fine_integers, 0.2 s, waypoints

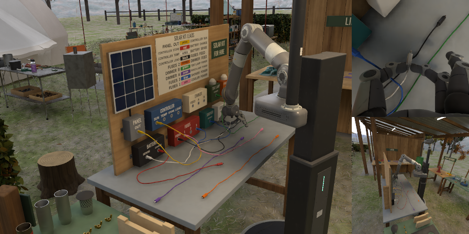R 610 -125 42, 29 -32 -90, -59 -80 10, 5, tips 0 -19 160, 30 97 175, 0 9 160, -30 101 174. Base. Camera -923 1364 851, 78 -53 -33, -57 -82 -4
61025,-12491,4172,27267,-8531,5594,504,0,-1903,15967,3034,9656,17510,0,931,16026,-3034,10084,17379,0,0,0

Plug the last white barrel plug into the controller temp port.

56969,-12915,5609,27205,-8370,5654,0,0,-280,14937,3034,9571,17518,0,-1186,14642,-3034,9801,17550,14,0,-4
